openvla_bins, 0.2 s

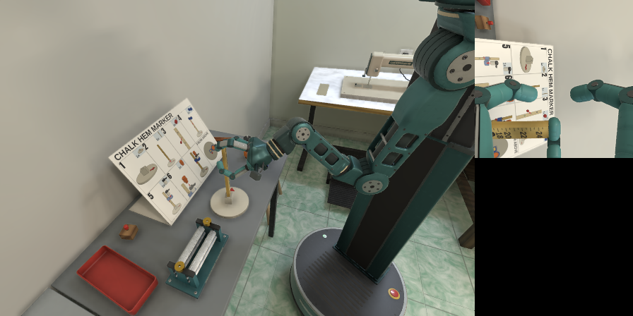R -61 -16 676, -99 -4 12, 3 -99 -15, 47, tips 0 -32 136, 28 16 136, -28 16 136. Base. Camera 1462, -5 -77 -63

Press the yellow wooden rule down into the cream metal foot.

128 133 132 128 128 128 80 128 128 128 128 128 128 128 128 128 128 128 128
